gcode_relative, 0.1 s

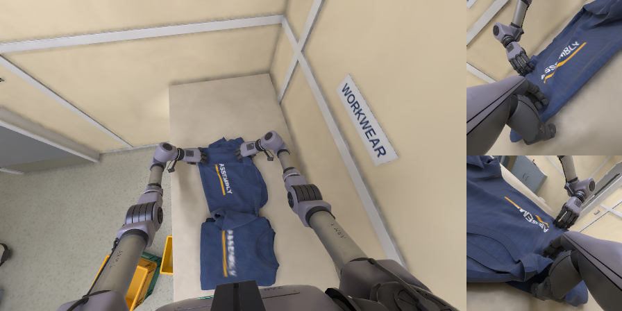R 526 -111 17, 6 8 -100, 0 100 8, 49, tips 16 15 124, 23 79 125, 5 79 126, -14 79 121, -35 80 110. L 522 158 17, 5 -9 -99, -1 100 -9, 38, tips 16 -22 124, 23 -75 126, 5 -75 125, -13 -75 122, -34 -76 109. Base. Camera 216 -6 868, 36 -4 -93, -11 -99 0

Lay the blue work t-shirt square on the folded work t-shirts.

T1 G91 G1 X-0.1 Y0.7 Z-0.6 A-1.4 B0.1 C0.2 S39.2
T1 M100 (thumb) 0.8 7.0 -0.5
T1 M100 (index) -0.5 -3.0 0.0
T1 M100 (middle) 0.0 -1.2 -0.1
T1 M100 (ring) 0.5 -2.6 0.0
T1 M100 (little) 0.6 -2.9 0.0
T2 G91 G1 X0.4 Y-0.9 Z-0.5 A1.2 B0.1 C0.0 S35.7
T2 M100 (thumb) 0.9 -6.3 -0.9
T2 M100 (index) 0.0 2.6 -0.1
T2 M100 (ring) 0.0 2.1 0.0
T2 M100 (little) 0.5 2.6 0.0
